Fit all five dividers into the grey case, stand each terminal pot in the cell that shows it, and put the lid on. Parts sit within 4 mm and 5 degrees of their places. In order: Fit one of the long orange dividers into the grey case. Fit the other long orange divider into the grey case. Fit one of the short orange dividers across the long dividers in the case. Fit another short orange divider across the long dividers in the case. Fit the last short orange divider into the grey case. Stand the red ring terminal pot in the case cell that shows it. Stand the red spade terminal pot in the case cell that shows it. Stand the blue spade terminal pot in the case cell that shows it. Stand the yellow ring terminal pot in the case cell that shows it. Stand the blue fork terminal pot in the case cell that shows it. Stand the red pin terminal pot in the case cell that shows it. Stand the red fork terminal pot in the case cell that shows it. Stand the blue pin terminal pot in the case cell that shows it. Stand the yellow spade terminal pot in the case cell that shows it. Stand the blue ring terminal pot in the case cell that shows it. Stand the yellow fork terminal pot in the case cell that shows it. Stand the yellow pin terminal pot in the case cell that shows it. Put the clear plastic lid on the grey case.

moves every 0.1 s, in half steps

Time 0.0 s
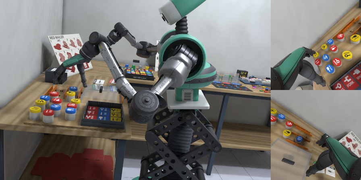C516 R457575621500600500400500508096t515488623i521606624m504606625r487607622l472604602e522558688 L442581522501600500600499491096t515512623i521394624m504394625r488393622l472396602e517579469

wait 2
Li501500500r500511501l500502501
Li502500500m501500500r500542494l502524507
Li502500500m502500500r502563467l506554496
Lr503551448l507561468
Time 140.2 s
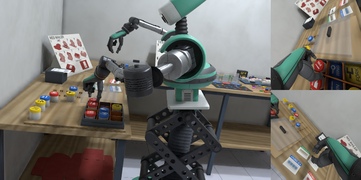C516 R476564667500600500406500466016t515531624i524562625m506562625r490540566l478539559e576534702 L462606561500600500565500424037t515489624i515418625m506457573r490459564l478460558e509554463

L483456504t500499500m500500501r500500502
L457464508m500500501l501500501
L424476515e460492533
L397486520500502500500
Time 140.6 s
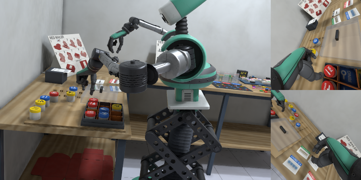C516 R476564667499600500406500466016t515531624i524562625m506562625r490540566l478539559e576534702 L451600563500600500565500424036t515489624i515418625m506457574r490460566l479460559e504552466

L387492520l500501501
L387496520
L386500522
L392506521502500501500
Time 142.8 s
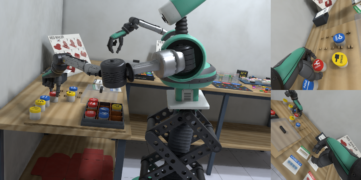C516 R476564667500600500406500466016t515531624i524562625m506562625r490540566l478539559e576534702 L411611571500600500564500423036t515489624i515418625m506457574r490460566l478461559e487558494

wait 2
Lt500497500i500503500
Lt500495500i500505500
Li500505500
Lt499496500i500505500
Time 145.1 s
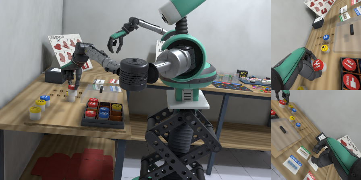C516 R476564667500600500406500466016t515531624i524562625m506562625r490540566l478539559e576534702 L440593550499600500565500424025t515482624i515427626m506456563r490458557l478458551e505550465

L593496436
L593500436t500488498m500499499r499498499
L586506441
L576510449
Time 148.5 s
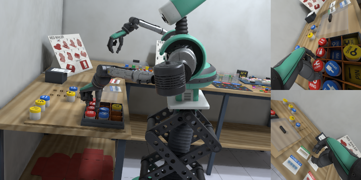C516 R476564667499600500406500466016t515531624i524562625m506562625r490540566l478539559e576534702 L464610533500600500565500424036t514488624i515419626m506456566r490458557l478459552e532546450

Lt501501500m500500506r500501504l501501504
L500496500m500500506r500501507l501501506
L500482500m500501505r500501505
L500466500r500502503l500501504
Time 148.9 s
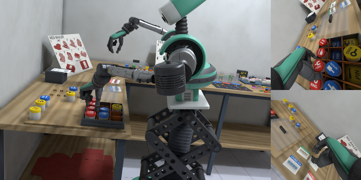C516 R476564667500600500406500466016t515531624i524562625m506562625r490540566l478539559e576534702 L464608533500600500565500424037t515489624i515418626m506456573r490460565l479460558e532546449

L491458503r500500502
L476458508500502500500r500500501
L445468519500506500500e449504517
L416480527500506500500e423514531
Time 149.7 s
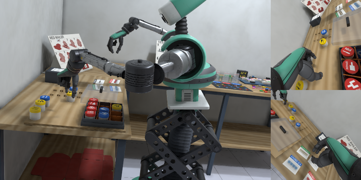C516 R476564667500600500406500466016t515531624i524562625m506562625r490540566l478539559e576534702 L434599543501600500559499419037t515489624i515418626m506457574r490460566l478461560e509550462

L392502535501506503500
L393506533501506503500
L401510532501506503500
L413514528502506501500
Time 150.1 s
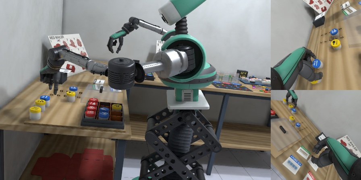C516 R476564667499600500406500466016t515531624i524562625m506562625r490540566l478539559e576534702 L413600550501600500555500416037t515489624i515418626m506457574r490460566l478461560e494553478

L440516519e465502558
L465516511499502502500
L483510504
L492508502
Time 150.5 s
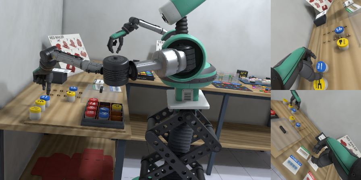C516 R476564667499600500406500466016t515531624i524562625m506562625r490540566l478539559e576534702 L406603552501600500553500415037t515489624i515418626m506457574r490460566l478461560e489554487

hold
hold
hold
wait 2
L500508500
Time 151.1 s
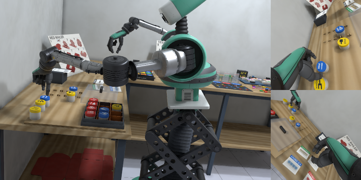C516 R476564667499600500406500466016t515531624i524562625m506562625r490540566l478539559e576534702 L406603552500600500554500416037t515489624i515418626m506457574r490460566l478461560e489554488

L500518500
L500528500
L500530500
L500528500
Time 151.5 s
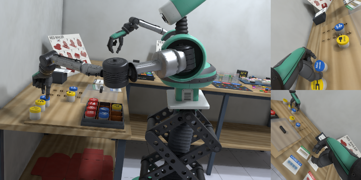C516 R476564667499600500406500466016t515531624i524562625m506562625r490540566l478539559e576534702 L406608552500600500554500416037t515489624i515418626m506457574r490460566l478461560e489556488

L500520500
L500510500
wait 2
Lt500497500i500502500
Lt500495500i500504500
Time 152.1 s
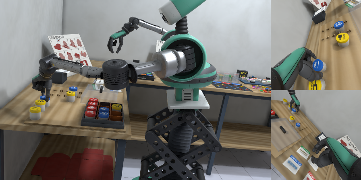C516 R476564667499600500406500466016t515531624i524562625m506562625r490540566l478539559e576534702 L405611552500600500553500416036t515488624i515418626m506457574r490460566l478461560e489557489

Li500504500
Lt500496500i500505500
Lt500496500i500505500
Li500506500
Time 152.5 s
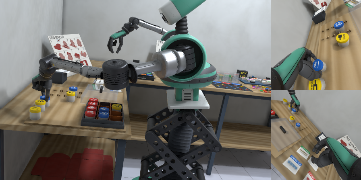C516 R476564667499600500406500466016t515531624i524562625m506562625r490540566l478539559e576534702 L405611552500600500554500416028t515483624i515424626m506457574r490460566l478461560e489557489

Lt500496500i500506500
Lt500499500i501503500
Lt500494499i501506499m500500499r500500499l501500499
Lt500490499i501510498m500500497r500500497l501500497
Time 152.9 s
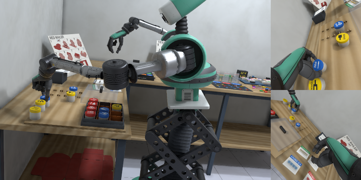C516 R476564667499600500406500466016t515531624i524562625m506562625r490540566l478539559e576534702 L405611552500600500554500416026t515482624i515426626m506457573r490460565l479461559e489557489

L500498500t501488498i501512497
L500482500500502500500t501487498i501513498m500500497r500500497l501500497
L504462500500506500500i501512498m500500497r500500497l501499497
L524446499502516501500m500500497
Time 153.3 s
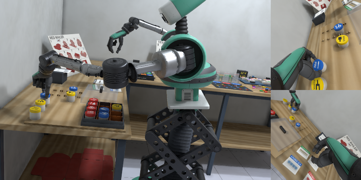C516 R476564667500600500406500466016t515531624i524562625m506562625r490540566l478539559e576534702 L406606552500600500551500414025t515481624i515427626m506456569r490460561l479460555e489556488

L547442497500528500500m500500497r500500497l500500498
L565450494499536502500m500500497r500499497l500500498e519482460
L580462494500540500500
L589474495500540500500m500500497r500499498l500499498
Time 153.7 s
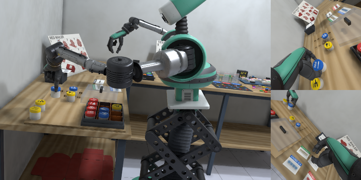C516 R476564667500600500406500466016t515531624i524562625m506562625r490540566l478539559e576534702 L420597551499600500528500404025t515481624i515427626m506456566r490459558l479460553e493553480

L591478495500540500500
L591484495500540500500
L591488495499538497500m500499498r500499499l500499499
L591492495499538497500e528494468
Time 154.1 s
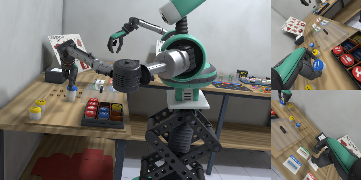C516 R476564667500600500406500466016t515531624i524562625m506562625r490540566l478539559e576534702 L439594550499600500500500400025t515481624i515427626m506456563r490459557l478459552e499554472

L591494495499540497500e527492470
L591496495500540500500m500499500r499499499
L591498495500540500500
L593500493499540497500
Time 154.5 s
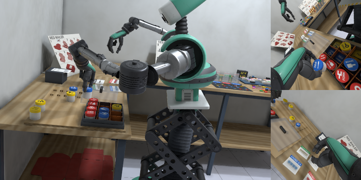C516 R476564667500600500406500466016t515531624i524562625m506562625r490540566l478539559e576534702 L458593548499600500472500404026t515481624i515427626m506455563r490458556l478459551e505553466

L591504495499538497500
L586508496500536500500
L576510496500532500500
L553512496499524497500
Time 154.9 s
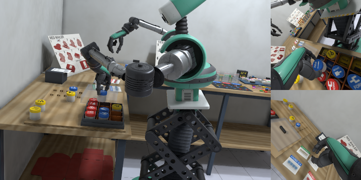C516 R476564667499600500406500466016t515531624i524562625m506562625r490540566l478539559e576534702 L475594547499600500450500413026t515481624i515427626m506455563r490458556l478459551e510553462

L530512498499516497500
L514510500e501496498
L507504500500504500500
hold
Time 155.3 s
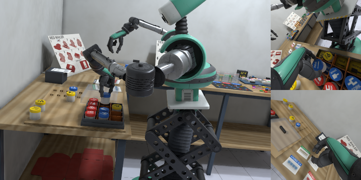C516 R476564667500600500406500466016t515531624i524562625m506562625r490540566l478539559e576534702 L478596547500600500445500416026t515481624i515427626m506455563r490458556l478459551e510553461

L502500501
hold
L500500500
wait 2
L502508501
L501520503
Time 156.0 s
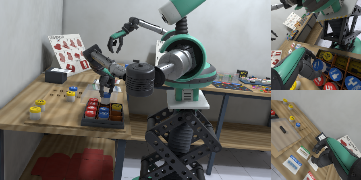C516 R476564667499600500406500466016t515531624i524562625m506562625r490540566l478539559e576534702 L478597547500600500445500416026t515481624i515427626m506455563r490458556l478459551e510553461

L501534503
L499542502
L500542500
L498538499
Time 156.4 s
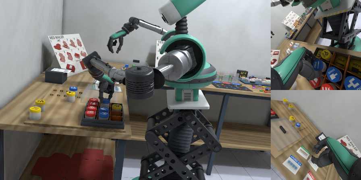C516 R476564667500600500406500466016t515531624i524562625m506562625r490540566l478539559e576534702 L478605548500600500445500416026t515481624i515427626m506455563r490458556l478459551e511556462

L498530499
L500522500
hold
hold
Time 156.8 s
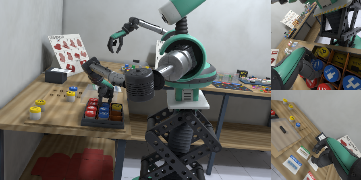C516 R476564667500600500406500466016t515531624i524562625m506562625r490540566l478539559e576534702 L478610548500600500445500416026t515481624i515427626m506455563r490458556l478459551e511557462

hold
hold
L501500498t502490498i501509498
Lt500497500i500503500
Lt500501500i500499500
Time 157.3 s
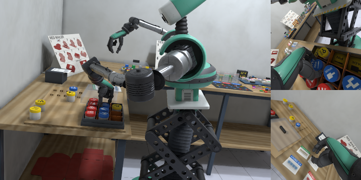C516 R476564667500600500406500466016t515531624i524562625m506562625r490540566l478539559e576534702 L478610547500600500445500416026t516482624i515427626m506455563r490458556l478459551e511557462

Lt499502500i500499500
Li500498500
Lt500502500i500498500
Lt500505500i500494500m500501502r500501501l500501501
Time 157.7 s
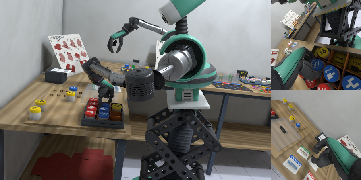C516 R476564667499600500406500466016t515531624i524562625m506562625r490540566l478539559e576534702 L478610547500600500445500416029t515484624i515424626m506455563r490458556l478459551e511557462

Lt500506500i500493500m500501505r501503503l500501504
Lt500504500m500500506r500501506l500501503
Lm500500506r500501505l501501506
L500496500m500500505
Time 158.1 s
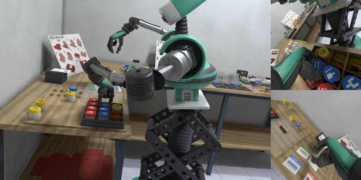C516 R476564667499600500406500466016t515531624i524562625m506562625r490540566l478539559e576534702 L478610547500600500445500416038t515489624i515418626m506455569r490460561l478460555e511557462

L500482500m500501505r500500502l501501504
L499466502r500500502
L494458506r500500502
L482460513r500500502
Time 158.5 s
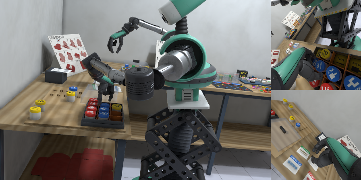C516 R476564667499600500406500466016t515531624i524562625m506562625r490540566l478539559e576534702 L477604548500600500445500416037t515489624i515417626m506456574r490460564l479461559e510556462

L458468528r500500502e461496532
L434478543501502498500e440500552
L418486554
L413492558500502500500
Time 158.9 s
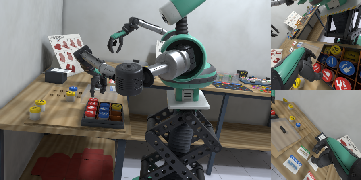C516 R476564667500600500406500466016t515531624i524562625m506562625r490540566l478539559e576534702 L465599556501600500444501417037t515489624i515417626m506456574r490460566l479461559e499556472

L412494560
L413500558
L410504559502502501500
L410506559e456488602
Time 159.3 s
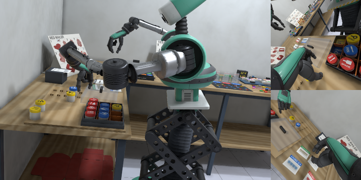C516 R476564667499600501406500466016t515531624i524562625m506562625r490540566l478539559e576534702 L447599568501600500443501418037t515489624i515417626m506456574r490460566l479461559e487557491

L418510554
L430514546
L453516532
L472514518
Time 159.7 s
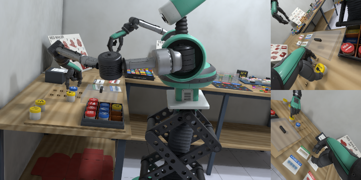C516 R476564667500600500406500466016t515531624i524562625m506562625r490540566l478539559e576534702 L432601578501600500443501418037t515489624i515417626m506456574r490460566l479461559e482554511

L486510507499502502500
L492506505
hold
hold
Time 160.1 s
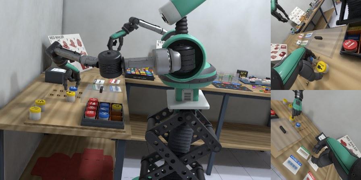C516 R476564667499600500406500466016t515531624i524562625m506562625r490540566l478539559e576534702 L430603579501600500442500418037t515489624i515417626m506456574r490460566l479461559e481554516

hold
hold
hold
L500510500
L498518499
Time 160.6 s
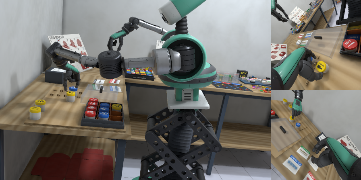C516 R476564667499600500406500466016t515531624i524562625m506562625r490540566l478539559e576534702 L430604579500600500442500418037t515489624i515417626m506456574r490460566l479461559e481554515

L498526499
L501530498
L503528499
L500520500
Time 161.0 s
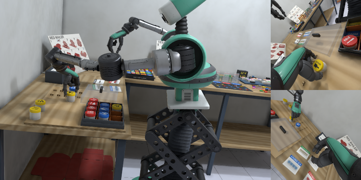C516 R476564667500600500406500466016t515531624i524562625m506562625r490540566l478539559e576534702 L430610579500600500442500418037t515489624i515417626m506456574r490460566l479461559e482557516

L500510500502498501500
hold
L500500500500500500500
hold
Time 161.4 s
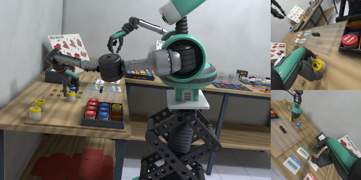C516 R476564667499600500406500466016t515531624i524562625m506562625r490540566l478539559e576534702 L430611579500600500443500418037t515489624i515417626m506456574r490460566l479461559e482558516

hold
hold
Lt500495500i500504500
hold
Li500504500
